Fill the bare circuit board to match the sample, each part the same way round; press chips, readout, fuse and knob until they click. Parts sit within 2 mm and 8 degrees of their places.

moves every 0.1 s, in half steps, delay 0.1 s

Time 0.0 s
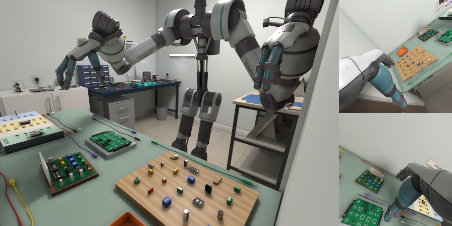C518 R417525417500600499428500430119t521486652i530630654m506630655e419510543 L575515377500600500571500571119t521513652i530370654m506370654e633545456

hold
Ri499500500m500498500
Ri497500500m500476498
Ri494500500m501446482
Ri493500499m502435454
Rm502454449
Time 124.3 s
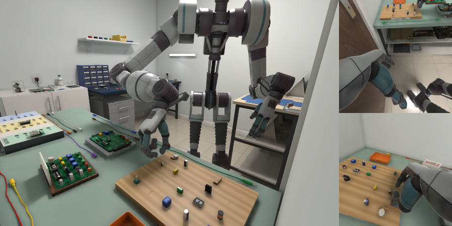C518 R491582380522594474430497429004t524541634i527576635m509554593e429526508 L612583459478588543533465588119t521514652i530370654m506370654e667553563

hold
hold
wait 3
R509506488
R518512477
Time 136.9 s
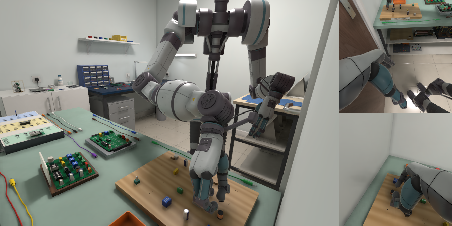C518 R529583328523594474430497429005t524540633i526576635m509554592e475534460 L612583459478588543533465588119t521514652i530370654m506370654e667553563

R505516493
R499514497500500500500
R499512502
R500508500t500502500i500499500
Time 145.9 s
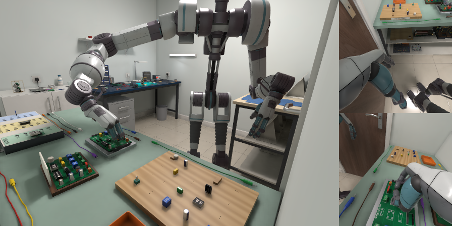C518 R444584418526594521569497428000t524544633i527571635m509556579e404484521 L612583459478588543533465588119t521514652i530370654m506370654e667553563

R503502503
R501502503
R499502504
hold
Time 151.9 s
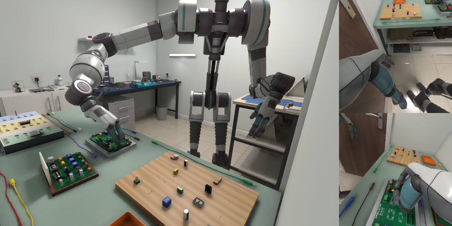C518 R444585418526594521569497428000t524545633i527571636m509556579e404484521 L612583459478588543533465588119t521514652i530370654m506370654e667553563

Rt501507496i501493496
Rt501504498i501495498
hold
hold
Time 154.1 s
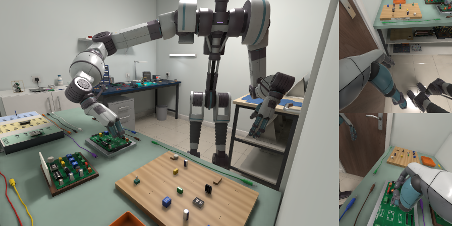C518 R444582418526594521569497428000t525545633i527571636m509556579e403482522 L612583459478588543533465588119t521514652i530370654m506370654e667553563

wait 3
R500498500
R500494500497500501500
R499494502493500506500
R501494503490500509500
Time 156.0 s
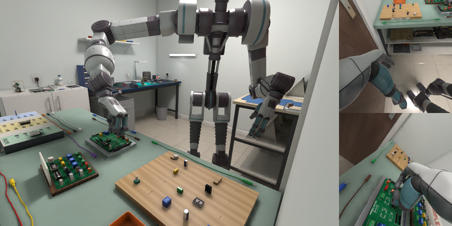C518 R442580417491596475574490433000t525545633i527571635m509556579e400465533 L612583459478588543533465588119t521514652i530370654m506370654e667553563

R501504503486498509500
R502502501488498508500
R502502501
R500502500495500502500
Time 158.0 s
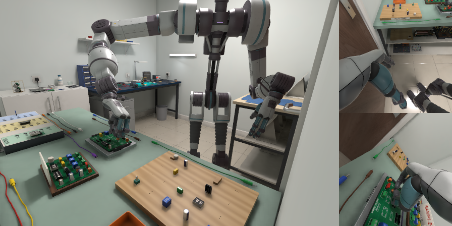C518 R442582417485593466575488435000t525545633i527571635m509556579e399465534 L612583459478588543533465588119t521514652i530370654m506370654e667553563

hold
R502502501
hold
R500502500
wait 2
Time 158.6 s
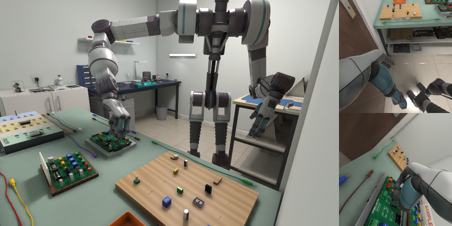C518 R442583417485593466575488435000t525545633i527571635m509556579e400465534 L612583459478588543533465588119t521514652i530370654m506370654e667553563

hold
R500502500
hold
hold
hold
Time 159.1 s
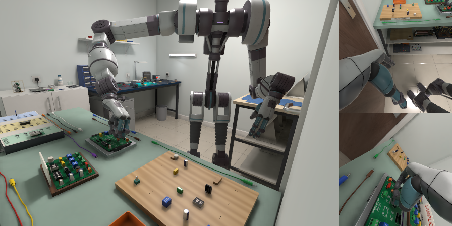C518 R442583417485593466575488435000t525545633i527571635m509556579e400465534 L612583459478588543533465588119t521514652i530370654m506370654e667553563

R500502500
hold
hold
R500502500
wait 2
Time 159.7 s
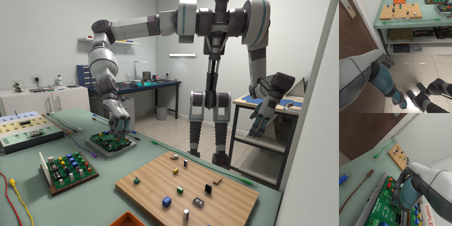C518 R443583417485593466575488435000t525545633i527571635m509556579e400465534 L612583459478588543533465588119t521514652i530370654m506370654e667553563

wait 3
R500502500
hold
R500502500
R500502500
hold
hold
R500502500t500504498i500497498
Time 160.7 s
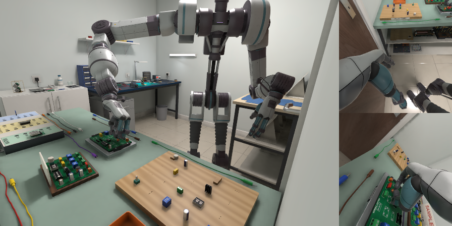C518 R443584417485593466575488435000t524545633i527571635m509556579e400466534 L612583459478588543533465588119t521514652i530370654m506370654e667553563

Rt500501499i500499499
R500502500t500499500i500501500
hold
Rt500498500i500501500
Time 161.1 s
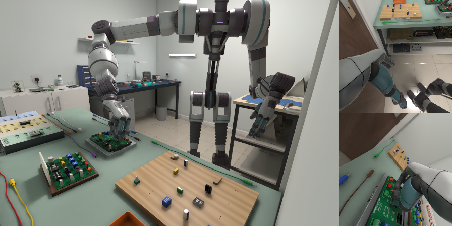C518 R443584417485593466575488435000t524544633i527571635m509556579e400466534 L612583459478588543533465588119t521514652i530370654m506370654e667553563

Ri500502500
Rt500496500i499504500m500500501
Rt500497500m500499506
R500498500m500500507
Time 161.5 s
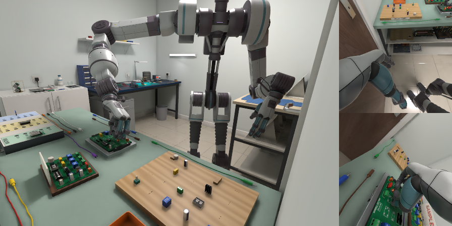C518 R443584417485593466575488435004t524541633i527575635m509556579e400466534 L612583459478588543533465588119t521514652i530370654m506370654e667553563

R500494500m500500507
R500484500m500500507
R501478496502500501500t500499500i500502500m500499506
R508478484504500500500t500498500m500499505
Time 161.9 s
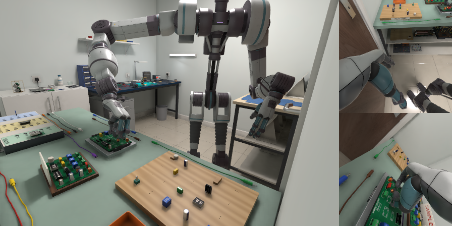C518 R443582417485593466575488435005t524540633i526576635m509555589e399464534 L612583459478588543533465588119t521514652i530370654m506370654e667553563

R519482469508500497500
R533488444511502494500t500499500
R545494423516502491500
R556496400521502491500e523592425
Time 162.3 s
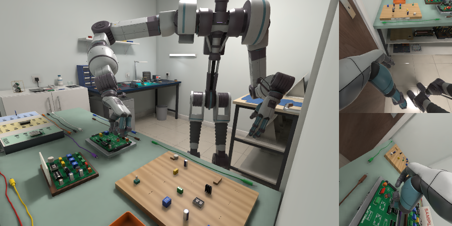C518 R448579409488595472574490434007t524538633i526578635m509554593e401473529 L612583459478588543533465588119t521514652i530370654m506370654e667553563

R566496386524502488500e534600402
R571496379524502488500e544598386
R572498380524504488500
R571498379524504488500
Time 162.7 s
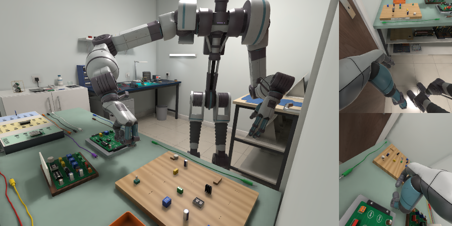C518 R461579387497599488573495432007t524538633i526578635m509554593e410493507 L612583459478588543533465588119t521514652i530370654m506370654e667553563

R571498379524502488500
R571498379524502488500
R572500380524504488500
R572500380524504488500e601522357
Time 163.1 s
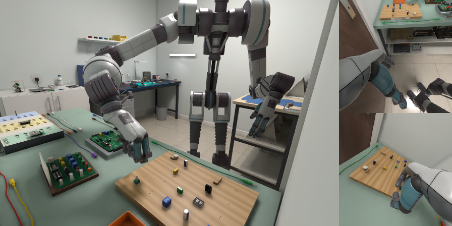C518 R476578363506600507572500430007t524538633i526578635m509554593e427505478 L612583459478588543533465588119t521514652i530370654m506370654e667553563

R569500383522502487500e609508358
R560500397520502488500
R550504416516502491500
R535510438510502495500
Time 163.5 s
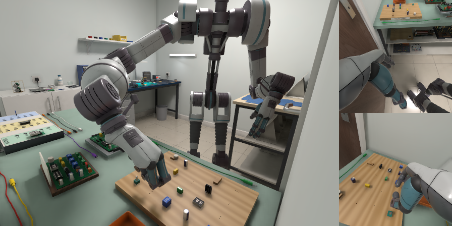C518 R490579342517596523571504429007t524538633i526578635m509554593e449506452 L612583459478588543533465588119t521514652i530370654m506370654e667553563

R524514456508502497500
R511518476505502498500
R507516488
hold
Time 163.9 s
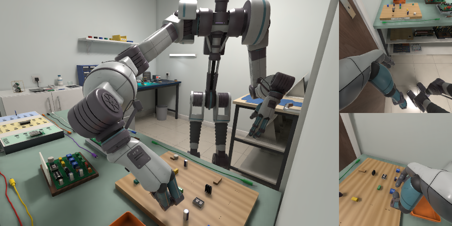C518 R495581334520594528570506429007t524538633i526578635m509554593e460505443 L612583459478588543533465588119t521514652i530370654m506370654e667553563

hold
R498500499500500500500
hold
hold
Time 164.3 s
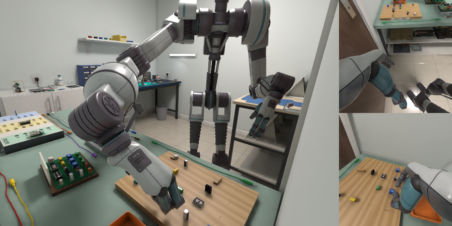C518 R495582333520594528570506429007t524538633i526578635m509554593e461505443 L612583459478588543533465588119t521514652i530370654m506370654e667553563

hold
hold
R497502501
hold
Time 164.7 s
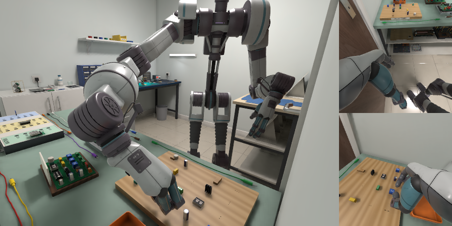C518 R495582333520594528570506429007t524538633i526578635m509554593e461505443 L612583459478588543533465588119t521514652i530370654m506370654e667553563

hold
hold
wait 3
R510506506
R519512512500502500500
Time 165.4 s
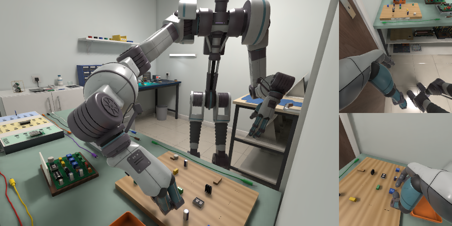C518 R495582334520594528570506429007t524538633i526578635m509554593e461506443 L612583459478588543533465588119t521514652i530370654m506370654e667553563

R518516514
R510512508
R506510502
R502510501t500502500i500499500
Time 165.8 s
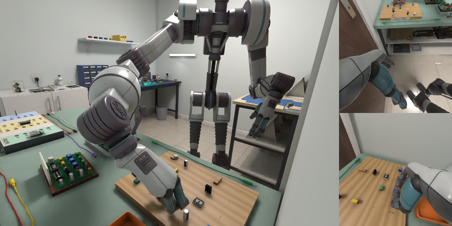C518 R498585336520594528570506428007t524538633i526578635m509554593e460508445 L612583459478588543533466588119t521514652i530370654m506370654e667553563

R500508500t500505500i500495500
R500504500t500505500
Rt500504500i500495500
Rt500503500i500495500
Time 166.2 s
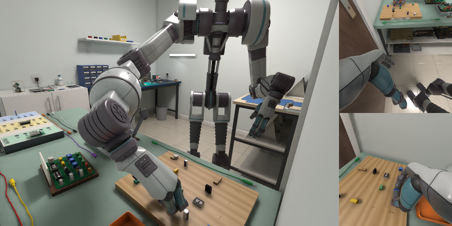C518 R498586336520594528570506429001t524543633i527573635m509554593e461508445 L612583459478588543533465588119t521514652i530370654m506370654e667553563

Rt500500499i500498499
Rt501504497i501495497m500500497
Rt502508495i502492495m500499496
Rt502510495i502492495m500499496
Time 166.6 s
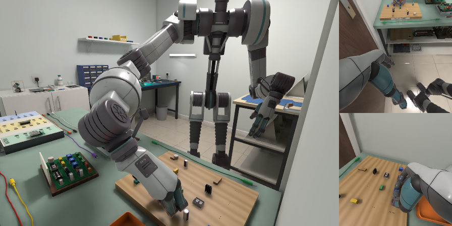C518 R498586336520594528570506429001t524542633i527572635m509554590e461508445 L612583459478588543533465588119t521514652i530370654m506370654e667553563

Rt502511495i502490495m500500496
Rt501511495m500500496
R500500500m500500496
Rm500500496
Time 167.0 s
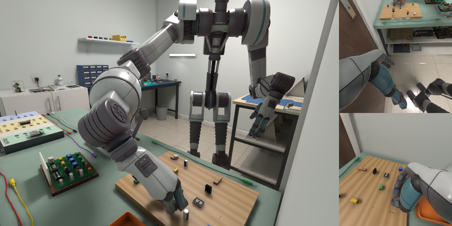C518 R498586336520594528570506428000t524542633i528572635m509554585e461508445 L612583459478588543533465588119t521514652i530370654m506370654e667553563

hold
R500498500m500500496
R500494500
R500488500
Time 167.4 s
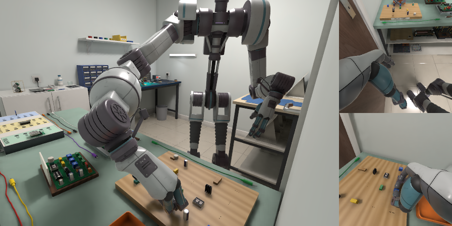C518 R498586336520594528570506428000t524542633i527572635m509554581e460508445 L612583459478588543533465588119t521514652i530370654m506370654e667553563

R499484502m500502498
R497472503499496502500
R495462509500490500500
R480458529500478500500e472478506
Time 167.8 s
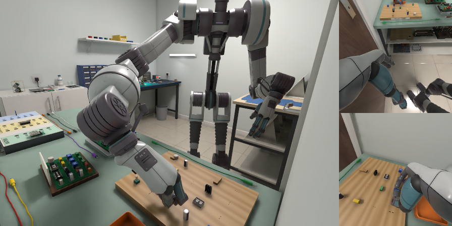C518 R498580336519594528572506431001t524542633i527572635m509556579e458506446 L612583459478588543533465588119t521514652i530370654m506370654e667553563

R463468556502466501500
R442480583502456501500
R433492601503448499500
R426500608503446499500
